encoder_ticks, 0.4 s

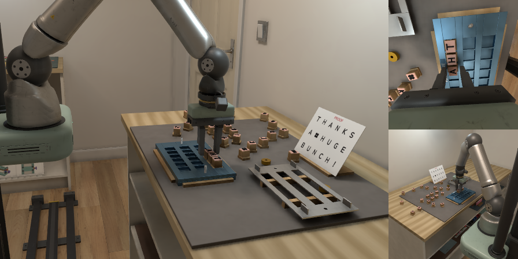R joints 18 36 -17 104 15 42 46, 476 -267 48, -1 0 -100, -100 0 1, 31. Torso joints 521. Base. Camera 140 -1156 411, 30 90 -31, 95 -30 3
2253,2462,1849,3235,2221,2525,2573,31,521,0,0,2048

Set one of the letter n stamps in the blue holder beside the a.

2174,2407,1879,3261,2139,2565,2508,31,521,0,0,2048
